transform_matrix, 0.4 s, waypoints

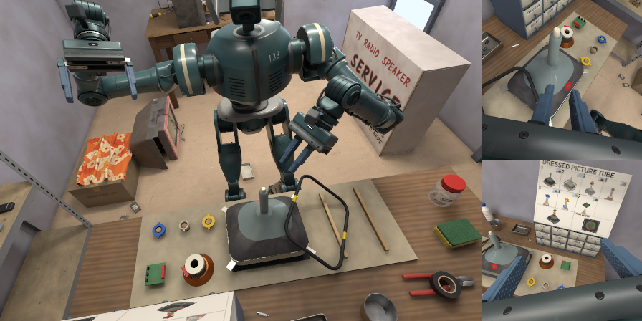R 356 -364 481, 88 13 -45, 30 -90 31, 110. L 454 25 264, 28 -62 -73, -90 -43 2, 24. Base. Camera 841 -110 760, -65 2 -76, 14 99 -9
right matrix: 0.367 0.296 0.882 0.356 0.408 -0.903 0.134 -0.364 0.836 0.311 -0.452 0.481; gripper: 0.110
left matrix: 0.326 -0.902 0.282 0.454 -0.652 -0.431 -0.624 0.025 0.685 0.020 -0.729 0.264; gripper: 0.024
base: 0.000 0.000 0.000

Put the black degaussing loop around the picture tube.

left matrix: 0.532 -0.645 0.549 0.472 -0.370 -0.760 -0.534 0.046 0.761 0.081 -0.643 0.206
